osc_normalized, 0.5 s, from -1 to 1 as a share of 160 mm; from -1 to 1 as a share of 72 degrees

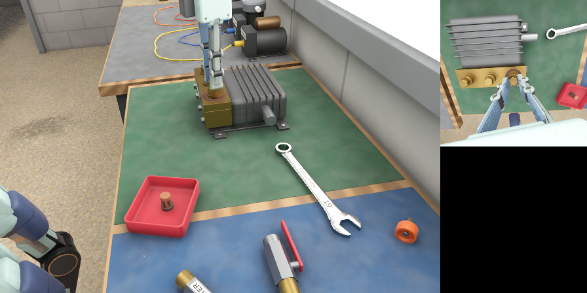R 520 -86 975, 0 0 -100, -18 -98 0, 23. Base. Camera 200 -681 1275, 39 71 -58, 86 -51 -6

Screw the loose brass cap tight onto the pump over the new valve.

[0.000, 0.000, 0.000, 0.000, 0.000, 0.000, 1.00, 0.000, 0.000, 0.000]
